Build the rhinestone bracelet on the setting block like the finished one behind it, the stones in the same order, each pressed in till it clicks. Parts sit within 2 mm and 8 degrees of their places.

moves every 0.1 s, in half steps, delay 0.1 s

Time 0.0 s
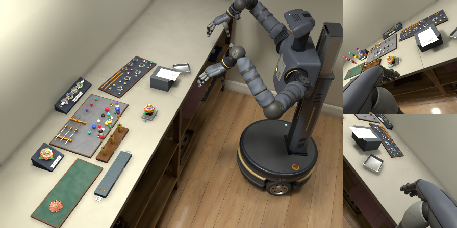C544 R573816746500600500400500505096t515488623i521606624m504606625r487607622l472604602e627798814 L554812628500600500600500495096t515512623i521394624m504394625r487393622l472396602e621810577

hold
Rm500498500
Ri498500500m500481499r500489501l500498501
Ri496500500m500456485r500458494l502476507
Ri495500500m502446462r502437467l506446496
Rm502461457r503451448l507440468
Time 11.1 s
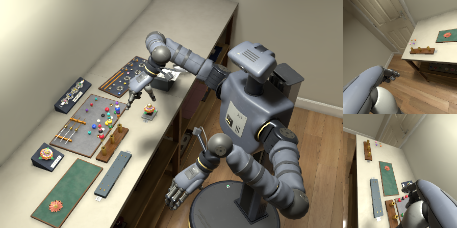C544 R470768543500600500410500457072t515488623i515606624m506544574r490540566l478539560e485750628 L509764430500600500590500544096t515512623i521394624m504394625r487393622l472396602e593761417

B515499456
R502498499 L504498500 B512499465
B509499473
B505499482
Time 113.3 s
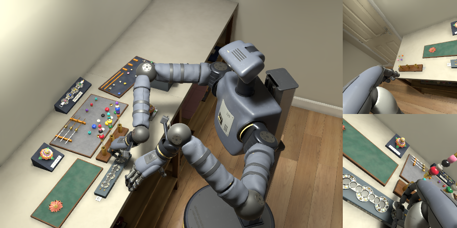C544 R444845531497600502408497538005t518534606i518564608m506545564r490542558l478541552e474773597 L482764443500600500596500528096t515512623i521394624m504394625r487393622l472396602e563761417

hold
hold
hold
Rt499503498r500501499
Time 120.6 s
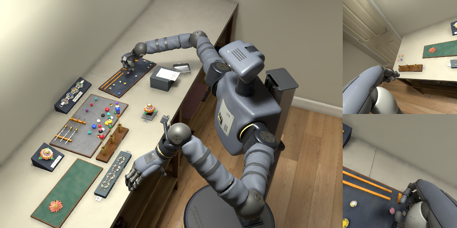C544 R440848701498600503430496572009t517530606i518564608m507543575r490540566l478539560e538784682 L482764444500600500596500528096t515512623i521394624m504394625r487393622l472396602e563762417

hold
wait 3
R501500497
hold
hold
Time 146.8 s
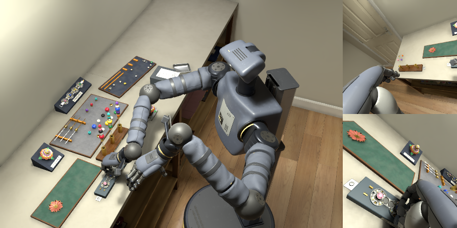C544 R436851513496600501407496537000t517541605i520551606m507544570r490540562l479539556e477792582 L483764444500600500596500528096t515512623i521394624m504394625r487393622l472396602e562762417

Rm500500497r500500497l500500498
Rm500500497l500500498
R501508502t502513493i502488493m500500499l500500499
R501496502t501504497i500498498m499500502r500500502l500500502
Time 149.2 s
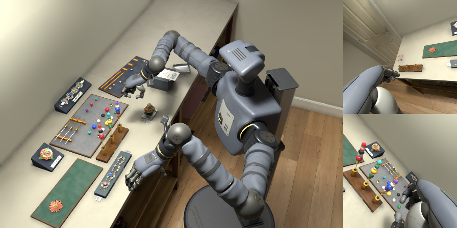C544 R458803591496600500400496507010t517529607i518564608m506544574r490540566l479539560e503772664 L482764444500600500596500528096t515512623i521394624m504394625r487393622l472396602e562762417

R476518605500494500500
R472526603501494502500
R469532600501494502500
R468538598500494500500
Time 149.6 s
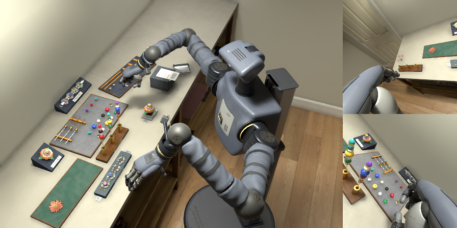C544 R453808614497600500400497502010t517529607i518564608m506544574r490540566l479539560e523777677 L482764444500600500596500528096t515512623i521394624m504394625r487393622l472396602e562762417

R470544597500496500500
R470546595
R472548594500498500500
R474550593500496500500e534504510
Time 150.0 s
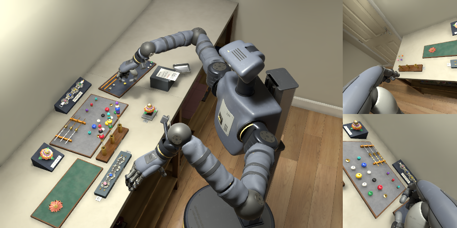C544 R446817635497600500400497499010t517529607i518564608m506544574r490540566l479539560e537779682 L482764444500600500596500528096t515512623i521394624m504394625r487393622l472396602e562762417

R477552594e528506507
R479554593501498502500e521502506
R480558592e511500504
R481560589e501500502
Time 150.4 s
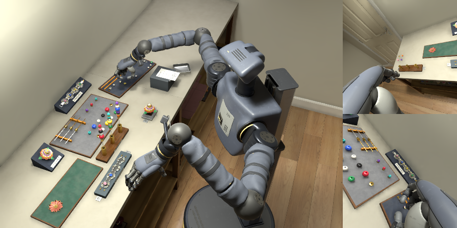C544 R441829656497600500400497496010t517529607i518564608m506544574r490540566l479539560e542780683 L482764444500600500596500528096t515512623i521394624m504394625r487393622l472396602e562762417

R485562583e494500501
R489562572e488502499
R491554555e486502498
R495542531e487502500
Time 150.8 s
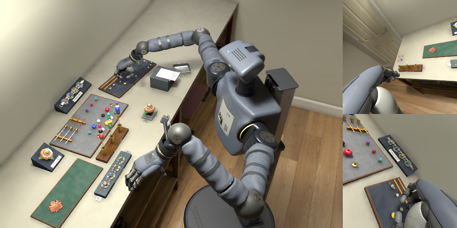C544 R438843673497600500400497497010t517529607i518564608m506544574r490540566l479539560e541780683 L482764444500600500596500528096t515512623i521394624m504394625r487393622l472396602e562762417

R498528514e493500499
Re497500499
hold
hold
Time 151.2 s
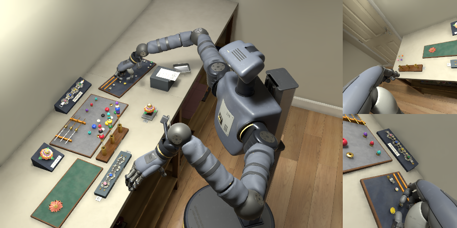C544 R437848676497600500400497497010t517529607i518564608m506544574r490540566l479539560e540780682 L482764444500600500596500528096t515512623i521394624m504394625r487393622l472396602e562762417

hold
R499512498500498500500
R501522497
R501526497
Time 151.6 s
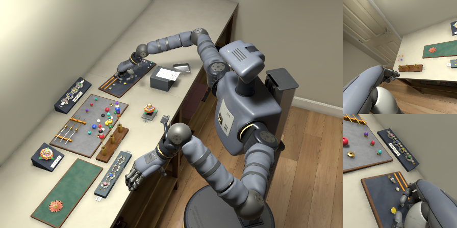C544 R437849676497600500400497496010t517529607i518564608m506544574r490540566l479539560e539780682 L482764444500600500596500528096t515512623i521394624m504394625r487393622l472396602e562762417

R499524498
R500520500
R501514502
hold
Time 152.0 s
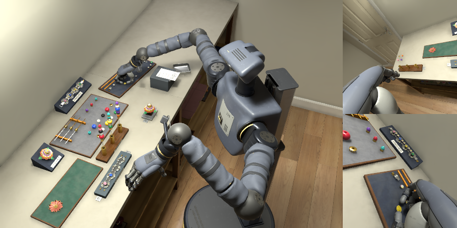C544 R437854676497600500400497496010t517529607i518564608m506544574r490540566l479539560e538780682 L482764444500600500596500528096t515512623i521394624m504394625r487393622l472396602e562762417

hold
hold
Rt500505500i500495500
hold
R500500500i501494500
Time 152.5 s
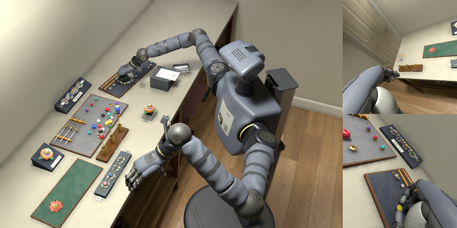C544 R437855676497600500400497496006t517532607i518562608m506544574r490540566l479539560e538780682 L482764444500600500596500528096t515512623i521394624m504394625r487393622l472396602e562762417

Ri501494500
Rt500498499i500498499
Rt500501498i500497498m500500498r500500498l500500498
Rt501502497i501498497m500500497r500500497
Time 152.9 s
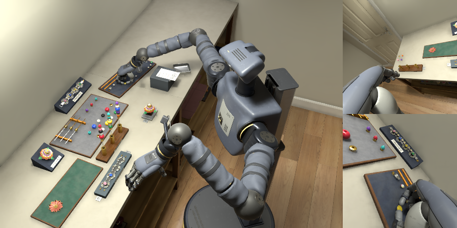C544 R437855676496600500400496496004t517532607i518558608m506544574r490540566l479539559e538780682 L482764443500600500596500528096t515512623i521394624m504394625r487393622l472396602e562762417

Rt501505498i501497498m500500497r500500497l501500497
Rt500503499i500497499m500500497r500500497
Rt500502500m500500497r500500497l501501498
Rm500500497r500501498l500501498
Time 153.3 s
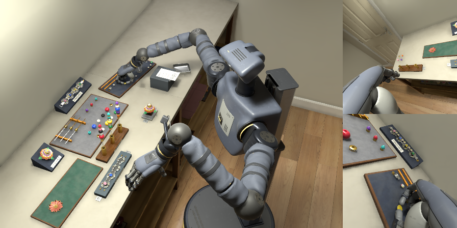C544 R437855676497600500400497496003t518533606i518559608m506544570r490540562l479539556e538780682 L482764444500600500596500528096t515512623i521394624m504394625r487393622l472396602e562762417

R500498500t500502499
R500494500
R499484498
R502470495
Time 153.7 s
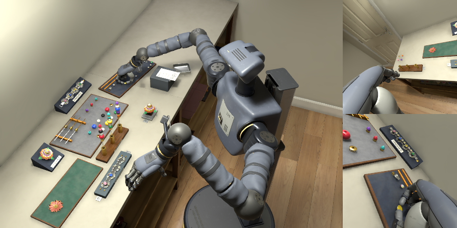C544 R437854676497600500400497496003t518533607i518558608m506544568r490541561l479540555e538780682 L482764444500600500596500528096t515512623i521394624m504394625r487393622l472396602e562762417

R504456480
R508444461
R511438441
R516436428e518502505
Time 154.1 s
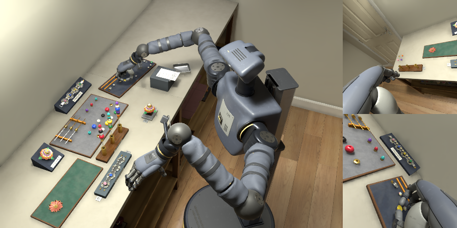C544 R438843670496600500400496496003t518533607i518558608m506544568r490541561l479540555e541779683 L482764444500600500596500528096t515512623i521394624m504394625r487393622l472396602e562762417

R518438418500502500500e508504503
R519442415e498502501
R520444413499502498500t500503498r500501499e491500500
R521446412499502498500t500504498i501495498m500500499l500500499e486500498
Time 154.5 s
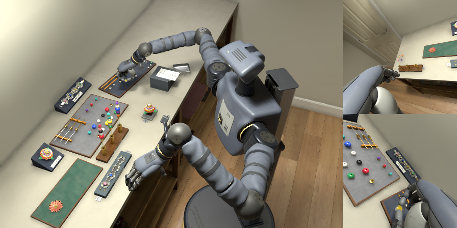C544 R442830652496600500400496497003t518533607i518558608m506544568r490541561l479540555e543780683 L482764444500600500596500528096t515512623i521394624m504394625r487393622l472396602e562762417

R524446413m500500498r500501498e479500497
R524448413500502500500m500500498l500501498
R524450413500504500500m500500498r500501498
R523450411499504498500
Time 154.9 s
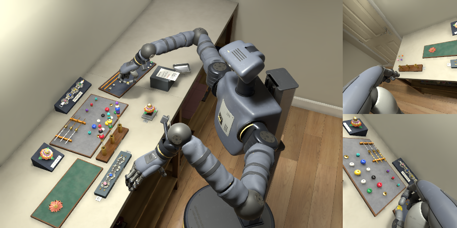C544 R447818633496600500400496499003t518533607i518558609m506544566r490542559l478541553e539780682 L482764444500600500596500528096t515512623i521394624m504394625r487393622l472396602e562762417

R525450410499504498500
R524454408499504498500
R524458408500506500500
R525462405500506500500e420478459
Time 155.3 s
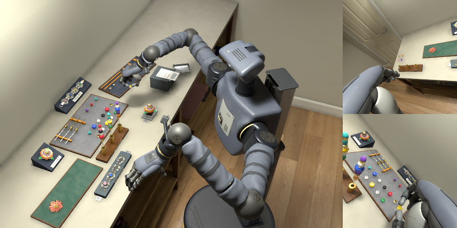C544 R453808613496600500400496503003t518533607i518558609m507544565r490543558l478541552e526778678 L482764444500600500596500528096t515512623i521394624m504394625r487393622l472396602e562762417

R523472402499506498500
R522482400499508498500
R517500398500508500500
R511516399500508500500
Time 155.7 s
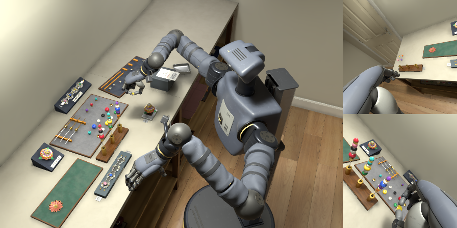C544 R458803591496600500400496509003t518533607i518558609m507544565r490543558l478541552e508774668 L482764444500600500596500528096t515512623i521394624m504394625r487393622l472396602e562762417

R503534401499510498500
R494544405500510500500e426498407
R486550411500510500500t501503499
R480554414500512500500t500502499
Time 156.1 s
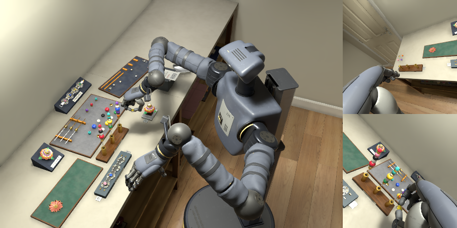C544 R458810570497600501401496516003t518533607i518558609m507544565r490543558l478541552e489772649 L482764443500600500596500528096t515512623i521394624m504394625r487393622l472396602e562762417

R476556414500512500500i500497498m500500501r500499501l501499501
R472554416498512501500m500500502r500499502
R469554417498512501500l500499502
R467554418500512500500t500503498m500500502e474524410
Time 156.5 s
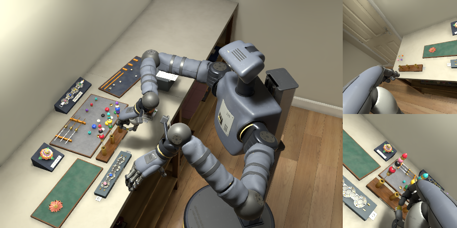C544 R452822551497600501403497525003t518533607i518558608m507544566r490542559l479540553e478777628 L482764443500600500596500528096t515512623i521394624m504394625r487393622l472396602e562762417

R465556419500512500500i501496498e482520409
R466558421498510501500t500504498m499500500
R467558427499510503500i501495498m500500499r499500499l501501499
R469556437499508503500m500500498
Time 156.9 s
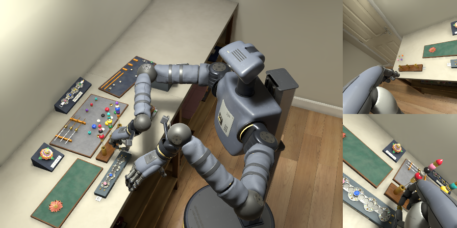C544 R445835533497600501406497533003t518533607i519558608m506544567r490542560l478540554e474782607 L482764443500600500596500528096t515512623i521394624m504394625r487393622l472396602e562762417

R477550453498506501500r500501498l500501498
R487538473
R493524490m500501499
R497510499t501503498
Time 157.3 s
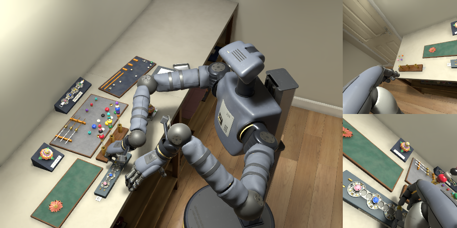C544 R441845524497600501407497537003t518533607i518558609m506544565r490542558l478541552e475789595 L482764443500600500596500528096t515512623i521394624m504394625r487393622l472396602e562762417

Rt500502499i500497498m500500501r500499501l501499501
hold
Rm500499502r500499502l501499502
R500504500m500500502
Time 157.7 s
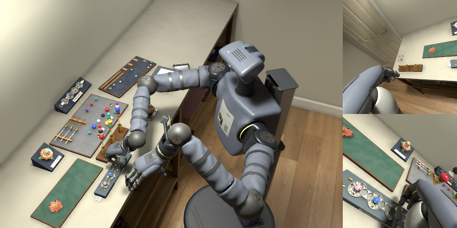C544 R440846524497600501407497537003t518533607i518558608m506544566r490542559l479540553e475789594 L482764443500600500596500528096t515512623i521394624m504394625r487393622l472396602e562762417

R500514500
R501522502
R501524502
R500520500
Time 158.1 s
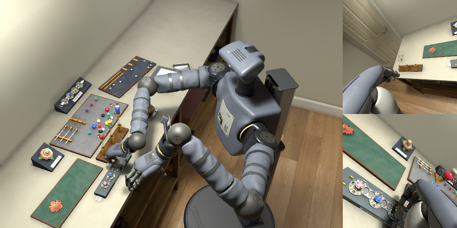C544 R440849524497600501407497537003t518533607i518558608m506544567r490541560l479540554e475791594 L482764443500600500596500528096t515512623i521394624m504394625r487393622l472396602e562762417

R500512500e501502497
R500508500e500496496
hold
hold
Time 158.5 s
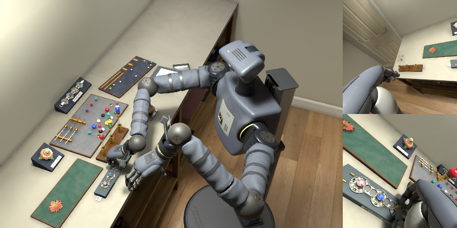C544 R440852524497600501407497537003t518533607i518558608m506544568r490541560l479540554e475792594 L482764444500600500596500528096t515512623i521394624m504394625r487393622l472396602e562762417

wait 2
Rt500501500i500499500
Rt500499500i500501500
Rt500497500i500502500
Rt500496501i499503500
Rt500498500i499504500
